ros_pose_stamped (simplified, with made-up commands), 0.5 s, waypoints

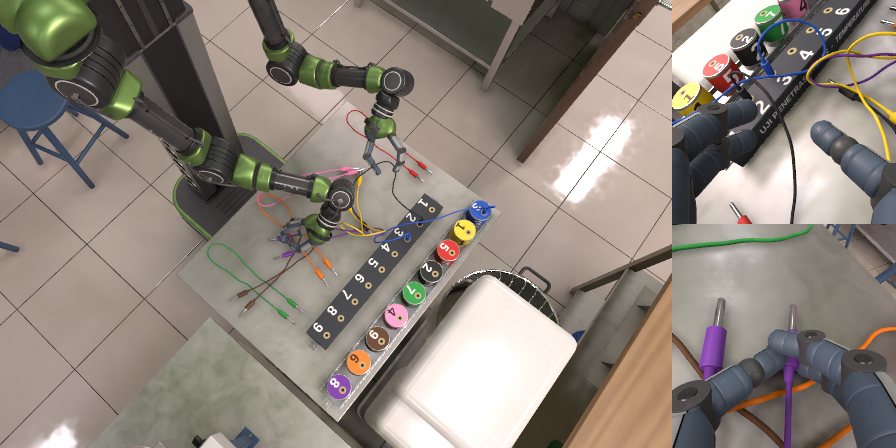R 467 -125 19, -58 -58 -57, -81 48 34, 0, tips 0 -7 142, 12 -2 143, -12 14 147. L 577 194 142, 71 -53 -48, -71 -56 -43, 37, tips 0 27 145, 12 -26 146, -12 -26 146. Base. Camera 855 -362 1369, -21 26 -94, 76 65 1
right_pose: {position: {x: 0.4674, y: -0.1253, z: 0.0189}, orientation: {x: 0.503, y: -0.729, z: 0.083, w: 0.457}}
right_gripper: {position: 0.0000}
right_thumb: {thumb_x: 0.0000, thumb_y: -0.0067, thumb_z: 0.1423}
right_index: {index_x: 0.0115, index_y: -0.0016, index_z: 0.1425}
right_middle: {middle_x: -0.0115, middle_y: 0.0145, middle_z: 0.1471}
left_pose: {position: {x: 0.5773, y: 0.1937, z: 0.1424}, orientation: {x: 0.720, y: -0.469, z: 0.511, w: 0.032}}
left_gripper: {position: 0.0365}
left_thumb: {thumb_x: 0.0000, thumb_y: 0.0274, thumb_z: 0.1452}
left_index: {index_x: 0.0115, index_y: -0.0264, index_z: 0.1464}
left_middle: {middle_x: -0.0115, middle_y: -0.0261, middle_z: 0.1463}
base: {forward: 0.0000, left: 0.0000, turn_left: 0.000}

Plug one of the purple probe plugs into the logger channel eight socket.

right_pose: {position: {x: 0.4062, y: -0.1569, z: 0.0680}, orientation: {x: 0.526, y: -0.731, z: 0.119, w: 0.417}}
right_thumb: {thumb_x: 0.0000, thumb_y: 0.0033, thumb_z: 0.1376}
right_index: {index_x: 0.0115, index_y: -0.0044, index_z: 0.1410}
right_middle: {middle_x: -0.0115, middle_y: -0.0014, middle_z: 0.1407}
left_pose: {position: {x: 0.5769, y: 0.1935, z: 0.1427}, orientation: {x: 0.719, y: -0.469, z: 0.511, w: 0.032}}
left_gripper: {position: 0.0371}
left_thumb: {thumb_x: 0.0000, thumb_y: 0.0284, thumb_z: 0.1448}
left_index: {index_x: 0.0115, index_y: -0.0268, index_z: 0.1464}
left_middle: {middle_x: -0.0115, middle_y: -0.0273, middle_z: 0.1459}
base: {forward: 0.0002, left: -0.0001, turn_left: 0.000}
